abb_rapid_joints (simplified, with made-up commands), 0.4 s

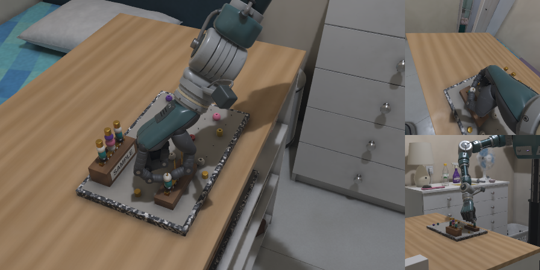R joints 77 19 -134 75 36 -1 80, 529 37 61, -19 23 -96, 77 64 0, 4, tips 17 32 106, 18 59 108, 6 43 69, -10 40 62, -22 40 56. Torso joints 870. Base. Camera 276 401 571, 33 -66 -68, -90 -45 -1
MoveAbsJ [77.4,18.5,-133.8,75.3,36.4,-1.2,79.9], v10, fine, tool0;
g_MoveTo 4.2;
Set_thumb [17.4,31.9,106.3];
Set_index [18.2,58.9,108.4];
Set_middle [6.4,43.3,69.1];
Set_ring [-10.2,40.2,62.1];
Set_little [-21.7,39.6,56.5];
Set_torso [870.3];
Set_base [0.0,0.0,0.0];

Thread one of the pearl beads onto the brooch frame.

MoveAbsJ [77.5,20.3,-132.0,77.4,36.2,-2.9,79.8], v30, fine, tool0;
g_MoveTo 16.1;
Set_thumb [16.4,22.5,106.4];
Set_index [16.2,69.6,107.3];
Set_middle [6.4,43.3,71.1];
Set_ring [-10.2,40.1,63.4];
Set_little [-21.6,39.6,57.1];
Set_base [-0.1,-0.1,0.0];
